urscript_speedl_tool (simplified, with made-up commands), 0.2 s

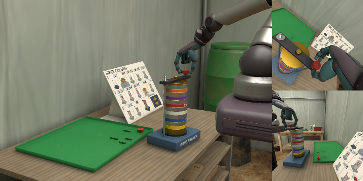R 216 245 1432, 1 100 -1, -85 1 52, 37, tips 15 21 124, 24 72 125, 6 73 125, -10 40 66, -21 39 60. Base. Camera 551, 0 23 97, 100 0 0

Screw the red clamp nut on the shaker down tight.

speedl(in_tool([-0.001, 0.001, 0.001, 0.01, 0.03, -1.91]), a=5)
rq_move(157)
set_thumb([0.000, 0.000, 0.000])
set_index([0.000, 0.000, 0.000])
set_middle([0.000, 0.000, 0.000])
set_ring([0.000, 0.000, 0.000])
set_little([0.000, 0.000, 0.000])
set_base([0.000, 0.000, 0.00])
